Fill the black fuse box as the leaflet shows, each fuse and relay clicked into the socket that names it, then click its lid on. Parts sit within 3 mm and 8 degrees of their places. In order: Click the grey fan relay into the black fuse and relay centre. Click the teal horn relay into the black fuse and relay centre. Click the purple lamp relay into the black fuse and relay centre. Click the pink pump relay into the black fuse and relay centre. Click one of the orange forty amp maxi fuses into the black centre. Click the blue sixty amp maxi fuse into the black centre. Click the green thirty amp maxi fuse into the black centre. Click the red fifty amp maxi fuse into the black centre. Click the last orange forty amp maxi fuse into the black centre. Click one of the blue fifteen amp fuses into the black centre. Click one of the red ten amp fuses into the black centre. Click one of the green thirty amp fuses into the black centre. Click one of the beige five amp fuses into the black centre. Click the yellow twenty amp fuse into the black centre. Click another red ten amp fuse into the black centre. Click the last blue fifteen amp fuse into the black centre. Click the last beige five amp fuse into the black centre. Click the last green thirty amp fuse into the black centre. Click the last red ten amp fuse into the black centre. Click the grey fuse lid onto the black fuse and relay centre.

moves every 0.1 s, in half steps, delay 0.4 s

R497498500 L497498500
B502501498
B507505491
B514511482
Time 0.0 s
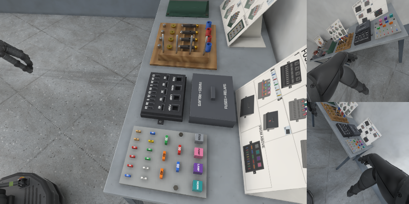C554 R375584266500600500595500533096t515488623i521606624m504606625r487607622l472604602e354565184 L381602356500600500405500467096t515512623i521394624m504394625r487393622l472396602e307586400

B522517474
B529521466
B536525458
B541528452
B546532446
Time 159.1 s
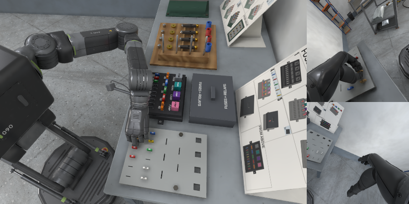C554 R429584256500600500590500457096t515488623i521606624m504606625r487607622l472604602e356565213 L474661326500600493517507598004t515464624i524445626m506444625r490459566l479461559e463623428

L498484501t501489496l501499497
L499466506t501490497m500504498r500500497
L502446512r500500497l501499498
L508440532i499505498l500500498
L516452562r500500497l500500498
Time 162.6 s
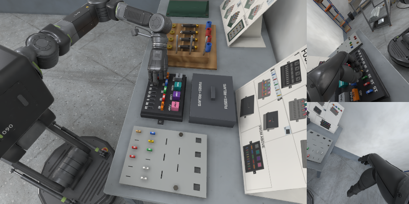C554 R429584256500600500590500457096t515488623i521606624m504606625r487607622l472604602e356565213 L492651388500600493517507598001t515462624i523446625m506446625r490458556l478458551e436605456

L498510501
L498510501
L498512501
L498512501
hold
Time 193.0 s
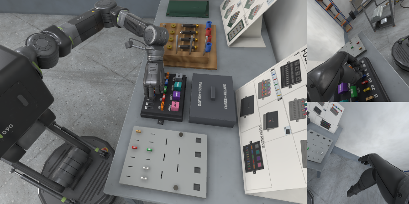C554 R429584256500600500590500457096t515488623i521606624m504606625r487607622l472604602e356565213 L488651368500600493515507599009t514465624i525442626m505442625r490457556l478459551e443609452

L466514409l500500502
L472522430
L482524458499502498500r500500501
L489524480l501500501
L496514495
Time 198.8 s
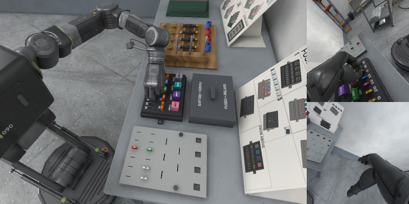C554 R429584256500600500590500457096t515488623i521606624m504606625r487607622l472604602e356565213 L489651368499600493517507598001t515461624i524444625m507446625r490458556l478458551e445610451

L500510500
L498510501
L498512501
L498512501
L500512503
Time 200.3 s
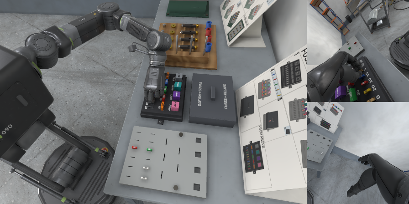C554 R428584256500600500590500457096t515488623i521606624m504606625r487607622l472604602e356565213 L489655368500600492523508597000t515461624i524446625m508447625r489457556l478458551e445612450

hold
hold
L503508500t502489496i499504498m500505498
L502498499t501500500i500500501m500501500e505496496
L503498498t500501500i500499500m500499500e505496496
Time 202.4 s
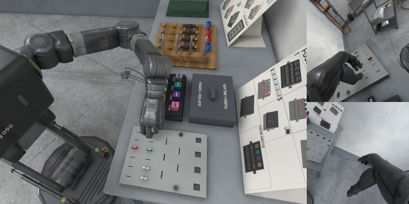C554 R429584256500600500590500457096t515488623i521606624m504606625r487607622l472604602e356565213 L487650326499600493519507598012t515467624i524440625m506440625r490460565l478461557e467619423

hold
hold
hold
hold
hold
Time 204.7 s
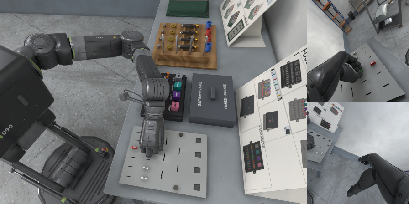C554 R429584256500600500590500457096t515488623i521606624m504606625r487607622l472604602e356565213 L486661316500600493517507598002t515463625i524445626m506446626r490460566l478461560e469624415

L498444514i499505498m500505498r500500497l501499497
L498440540
L500452577r500500497
L502470606r500499497l500500498e461474582
L502486616e450474588
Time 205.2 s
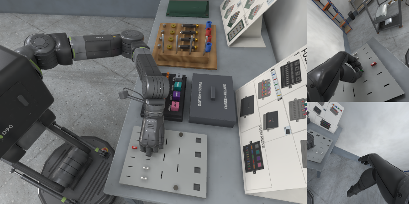C554 R429584256500600500590500457096t515488623i521606624m504606625r487607622l472604602e356565213 L486657316500600493517507598001t515461624i524445625m506445625r490460563l479461557e470623415

L502496616r500499497l500500498
L502500616
L502502606
L501506591r500499499l500499499
L502512567
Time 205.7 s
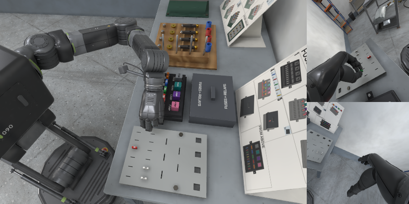C554 R429584256500600500590500457096t515488623i521606624m504606625r487607622l472604602e356565213 L487647336500600493517507598001t515461624i524445625m507446625r490459559l479460553e462617431

L501516540
L499512518i499504499r499499499l500499499
L499506506
hold
hold
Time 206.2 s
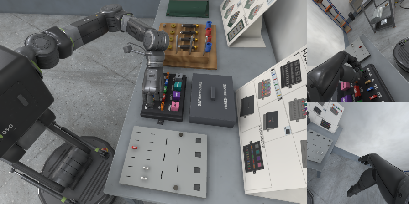C554 R429584256500600500590500457096t515488623i521606624m504606625r487607622l472604602e356565213 L488649361500600492517507598001t515461624i524445625m507446625r490458557l478459551e448612448

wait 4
L498498497
hold
hold
hold
L496502501500504500500t502485494i499507497m499507496l500500501
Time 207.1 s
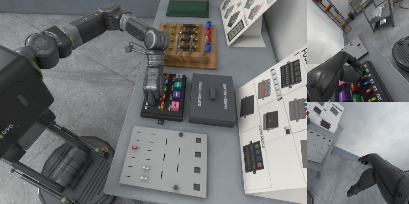C554 R429584256500600500590500457096t515488623i521606624m504606625r487607622l472604602e356565213 L488651363500600493517507598001t516461624i524445625m507446625r489458556l478458551e447611449

L493508501500510500500t502483494i498509497m499508496
L494512499t502483493m499509495
L497510500m499509496l501500500
L500510500t502483493i498509496
L498510501r500499500
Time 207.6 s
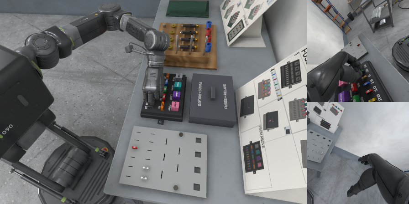C554 R429584256500600500590500457096t515488623i521606624m504606625r487607622l472604602e356565213 L488652363500600493519507598000t516461624i524445625m506446625r489457556l478458551e447611449

L498510501
L500512503
L500512503
hold
hold
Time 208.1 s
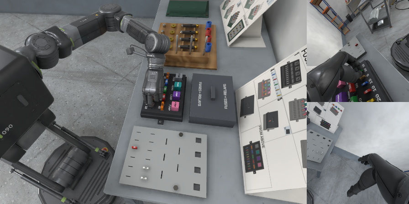C554 R429584256500600500590500457096t515488623i521606624m504606625r487607622l472604602e356565213 L487654363500600492521507597000t515460623i523445625m506446625r489457556l478458551e447612448

L498514501t502482493
L500518503t502481492i498510496m499510495
L498520504
L498522504
L500520503
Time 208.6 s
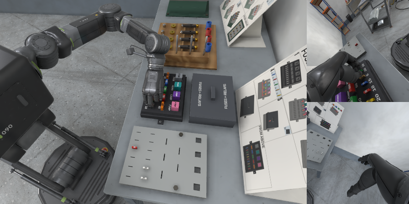C554 R429584256500600500590500457096t515488623i521606624m504606625r487607622l472604602e356565213 L488655363500600492522508597000t515460623i523445625m506446625r490457556l478458551e447612448

hold
hold
L501508502t501490496i499505498m500505498
L500498500t500499500i500500501m500501500
L500496497t500501500i500499500m500499500
L500496497t500502500i500498500m500499500
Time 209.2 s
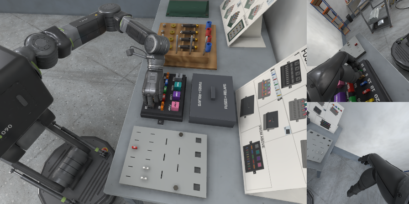C554 R428584256500600500590500457096t515488623i521606624m504606625r487607622l472604602e356565213 L487656363500600492522508597000t515460623i523446625m505447624r490457556l478458551e447612449

L499484496i500498499m500498499
L497472492t500502500i500497500m500498500
L488468469t500502500i500498500m500498500
L481472444500498500500i500498500m500498500r500502502l500501502
L472482420t500502500m501497500r500501503l501502503e537510466
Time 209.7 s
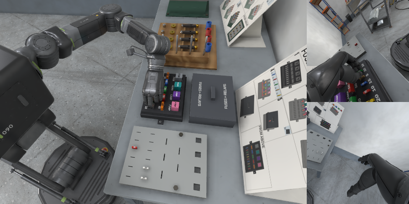C554 R429584256500600500590500457096t515488623i521606624m504606625r487607622l472604602e356565213 L487655363499600493522507597003t515462624i523444625m505445624r490457556l478458551e447613448

L468492408500498500500i501498501m501497501r500502507l501502506e544512455
L464498401500498500500t500502500i501498500l500501504e547516447
L464502401t500501501r500500503l500500503
L466504399500498500500r500500502l500500502
L467508404r500500502
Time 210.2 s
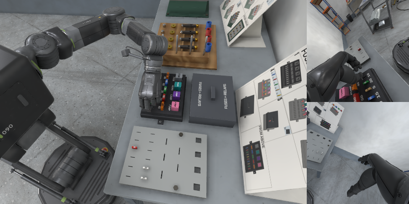C554 R429584256500600500590500457096t515488623i521606624m504606625r487607622l472604602e356565213 L484649353499600493521507598009t515465624i523441625m505442624r490458558l478459553e452614443

L471514418497496500500
L477522439r500500502l501500501
L484524464r500501501
L492522483
L498514497l500501501
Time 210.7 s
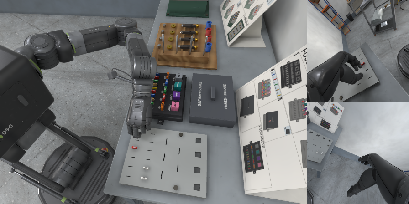C554 R429584256500600500590500457096t515488623i521606624m504606625r487607622l472604602e356565213 L476651327499600494519506598012t515467625i524439625m506440625r490459564l478460558e465619426

L498504501500498500500
hold
hold
hold
hold
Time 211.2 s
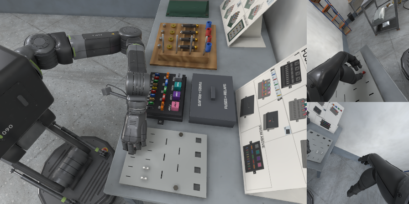C554 R429584256500600500590500457096t515488623i521606624m504606625r487607622l472604602e356565213 L472656318499600493518507598012t515467625i524439625m506440625r490460566l479461559e468623420

hold
L500498503
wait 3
L497506500
L497514500
L497518500
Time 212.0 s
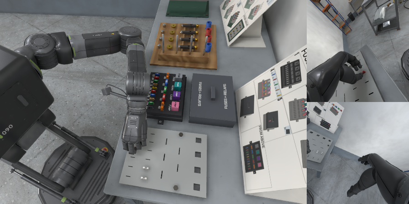C554 R429584256500600500590500457096t515488623i521606624m504606625r487607622l472604602e356565213 L473656318499600493517507598012t515467625i524439625m506440625r490460566l478461560e467623420

L500516500t500496499i500501500m501502500
L500512500t500494499i500503500m501504500
L498506501t500495500m500505500
L498502501t500497500i500504500m500505500
Lt500497500i500504500m500505500
Lt500501500m500501500
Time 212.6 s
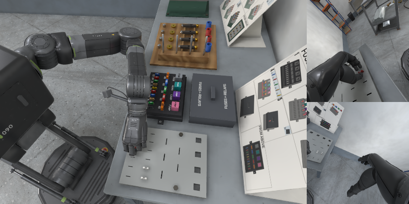C554 R429584256500600500590500457096t515488623i521606624m504606625r487607622l472604602e356565213 L472660318499600493517507598012t515466625i524439625m506440625r490460566l478461560e467624420

Lm500499500
Lt500495499i499501500m499503499
L498494501t501490497i499502499m499505498r500499498l501499498
L497484500t501487495i499503498m499507497r500500497
L498466504t501489496i499504498m500506497l501499497
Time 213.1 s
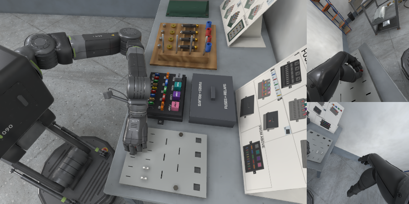C554 R429584256500600500590500457096t515488623i521606624m504606625r487607622l472604602e356565213 L473661318499600493517507598003t515462625i524444625m507445626r490460566l478461560e467625420

L502446512t501489496i499505498m500507497r500500497l501500497e504472505
L510442533r500500497
L521452562l500500498
L528470587r500500497l500500498
L533484599
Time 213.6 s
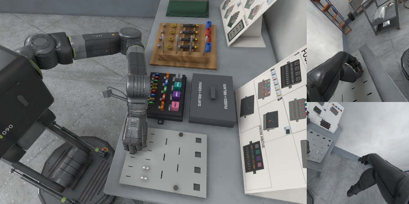C554 R429584256500600500590500457096t515488623i521606624m504606625r487607622l472604602e356565213 L472658318499600493517507598001t515460624i523443625m506446626r490460563l479460558e467624420

L534494601r500499497l500499498
L535498602
L532502592
L527506579t500490497r500499498l500499498
L518510555
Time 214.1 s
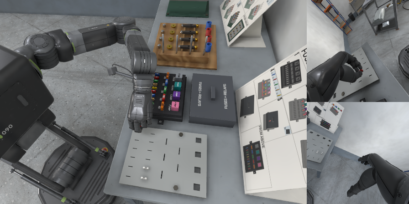C554 R429584256500600500590500457096t515488623i521606624m504606625r487607622l472604602e356565213 L478648335499600492517508598001t515461624i523444625m506446626r490460559l479460554e461617433

L510516535502500499500
L504514515t500489496r500498499
L501506504
hold
hold
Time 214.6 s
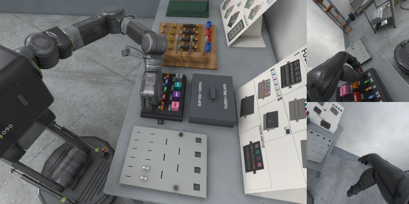C554 R429584256500600500590500457096t515488623i521606624m504606625r487607622l472604602e356565213 L486649356499600492517508598001t515461624i523444625m506446626r490459556l478459551e450613445

hold
hold
hold
L496498498
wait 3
L498504501500512500500t500484494i499507498m499509495
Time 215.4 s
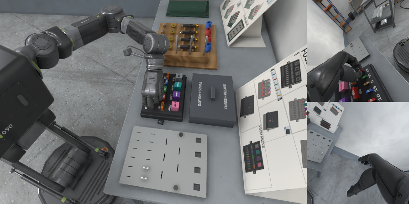C554 R429584256500600500590500457096t515488623i521606624m504606625r487607622l472604602e356565213 L487651358500600493517507598001t515461624i523444625m506446626r490457556l478459551e449613446

L497510500500520500500t501482493i499508498m499510495
L497512500500516500500i499508497m499510494
L497510500t501481493
L498508501i498508497
L498510501e502496499
L498512501e500496500
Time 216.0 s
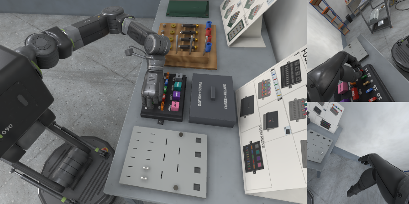C554 R429584256500600500590500457096t515488623i521606624m504606625r487607622l472604602e356565213 L487652358499600493524507597000t515461624i524444625m506446625r490457556l478459551e450614445

L498512501e500500500
L498512501e500502500
hold
hold
L500514503t501481492i498509496m500511495
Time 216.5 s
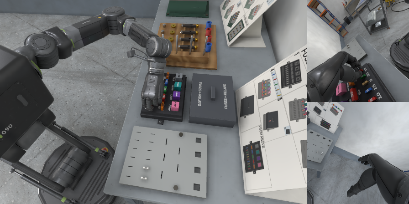C554 R429584256500600500590500457096t515488623i521606624m504606625r487607622l472604602e356565213 L487654358499600493527507596000t515460624i523444625m506446625r490457556l478459551e451614445

L500518503t501479491
L500522503
L498524501
Lt503479491
hold
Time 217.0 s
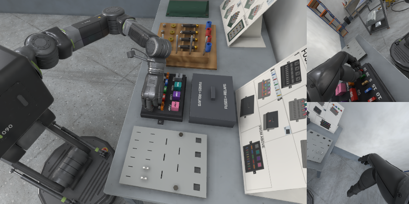C554 R428584256500600500590500457096t515488623i521606624m504606625r487607622l472604602e356565213 L487655358499600492527508596000t515460624i523445625m506446625r490457556l478459551e451614445

hold
L500510503t501489496i499505498m499505498
L500500500t499500500i500501500m500501500
L499498498t500501500i500499500m500499500
L498496497t500502500i500498500m500498500
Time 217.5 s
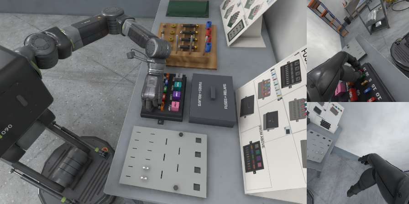C554 R428584256500600500590500457096t515488623i521606624m504606625r487607622l472604602e356565213 L487655358500600492527508596000t515460624i523445624m508447624r490457556l478459551e450614445

L498490497t500502500i500498500
L499482498t500503500i500497500m500498500
L499468498500496500500t500503500i500498500m500497500
L500458500500488500500i500499500
L512452503500476500500t500507500i500494500m500492500r500501502l501502503
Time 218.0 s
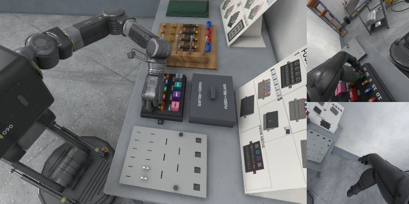C554 R429584256500600500590500457096t515488623i521606624m504606625r487607622l472604602e356565213 L487655358499600493527507596003t515462624i523443625m508445625r490457556l478459551e451614445

L529454508501466502500t500508500i500493501m499491501r500502506l501502505
L543464509501462502500i500493501r500502504l500501504
L553476512503462500500r500502506l500501502
L557488511503462500500r500501505l500500502
L557494511501460502500m500499500
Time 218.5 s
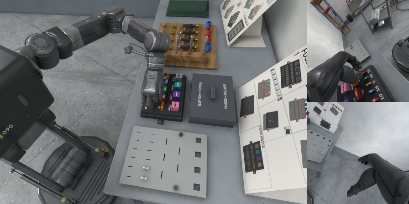C554 R429584256500600500590500457096t515488623i521606624m504606625r487607622l472604602e356565213 L488647358500600493518507598011t515467624i523440625m508441624r490457556l478459551e450612445

L558496512501460502500
L558496512503460500500r500500501l500500502
L558496512502460499500
L557496511502460499500e511496488
L558496512502462499500l501500501e513494487
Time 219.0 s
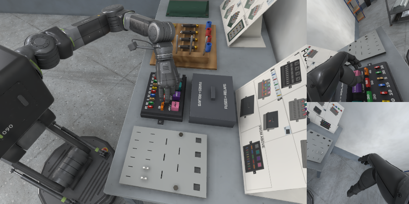C554 R429584256500600500590500457096t515488623i521606624m504606625r487607622l472604602e356565213 L502642361500600494484505598025t515473624i523433626m507433625r490460565l478461557e451611445

L558494512503462500500l501500501
L558496512501460502500
L558496512500460500500
L558496512502460499500
L557496511503460500500
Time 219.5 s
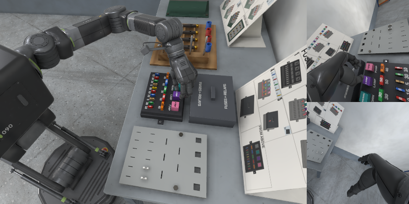C554 R429584256500600500590500457096t515488623i521606624m504606625r487607622l472604602e356565213 L518642364501600496450504587026t515474624i523433626m507433625r490460566l478461559e454611442

L557496511503460500500
L557498511503462500500
L558502512503462500500
L556506512503460500500
L546512510502460499500
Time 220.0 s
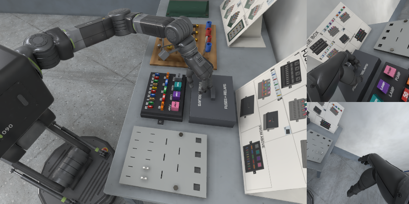C554 R429584256500600500590500457096t515488623i521606624m504606625r487607622l472604602e356565213 L534641367500600497423502564026t515474624i523433626m507433625r490460566l479461559e459611436

L533516507502462499500
L518514504502468499500
L506512501503476500500e507496489
L499506498502486499500
hold
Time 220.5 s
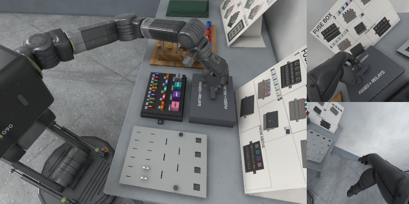C554 R429584256500600500590500457096t515488623i521606624m504606625r487607622l472604602e356565213 L548643370500600499406500533026t515474624i523433626m507433625r490460566l479461559e466612427

hold
hold
L496506498
L495516494500502500500
L495526494500504500500
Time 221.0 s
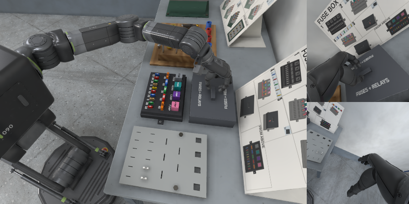C554 R429584256500600500590500457096t515488623i521606624m504606625r487607622l472604602e356565213 L551646371500600500401500515026t515474624i523433626m507433625r490460566l479461559e467612425

L496530498
L497524500500502500500
L497512500
L497504500
hold
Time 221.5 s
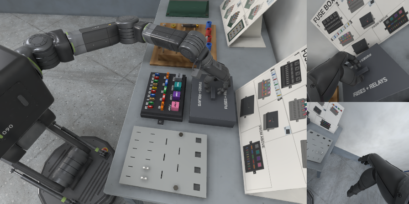C554 R429584256500600500590500457096t515488623i521606624m504606625r487607622l472604602e356565213 L551650370500600500401500517026t515474624i523433626m507433625r490460566l479461559e467613425

hold
Lt500497500i501504500m500503500
Lt500495500i500506500m500505500
Li500507500m500505500
Lt500496500i500508499m500505500
Lt500496500i500508499m500505500
Lt500501500i500507499m500505500
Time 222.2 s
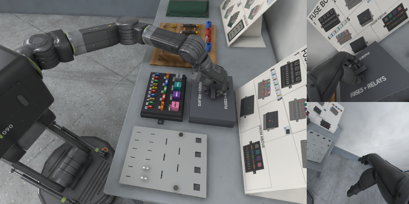C554 R429584256500600500590500457096t515488623i521606624m504606625r487607622l472604602e356565213 L550653370500600500401500517025t515473624i523433626m507433625r490460566l479461559e466615425

Li500501500m500503500
Lt501488496i498506497m499505497r500500499l500500499
Lt502475491i497510496m499509495r500500497l500500498
Lt504467486i497515494m499513493l500500497
Lt504469487r500500497
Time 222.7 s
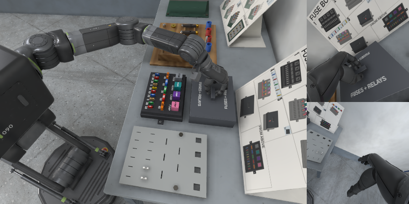C554 R429584256500600500590500457096t515488623i521606624m504606625r487607622l472604602e356565213 L550653370500600500401500517013t515469625i524441626m507440626r490460566l479461559e466614425

Li498515494r500500497l501499498
Ll501499498
Lt503470487i497515494r500500497l500499498
hold
Lr499500497l500500498
L499492498
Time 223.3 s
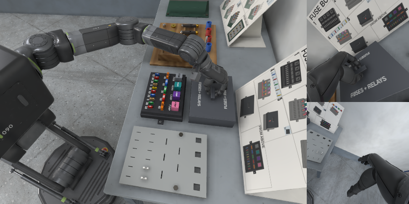C554 R429584256500600500590500457096t515488623i521606624m504606625r487607622l472604602e356565213 L550653370500600500401500517010t516467624i524442625m507442625r491460561l479460555e466615425

L499484498r500499498l500499498
L499468498
L497452500
L490434500r499499499l500499499
L480420503
L457426506
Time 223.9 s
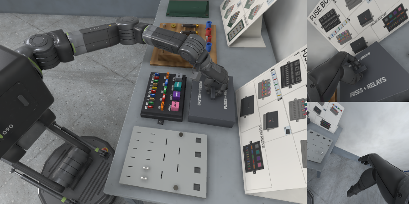C554 R429584256500600500590500457096t515488623i521606624m504606625r487607622l472604602e356565213 L550652370500600500401500517010t515467624i524442625m507442625r490460557l478459552e466614425

L426450513r500498499
L404474517
L397490518e453488563
L393496516
L393498516
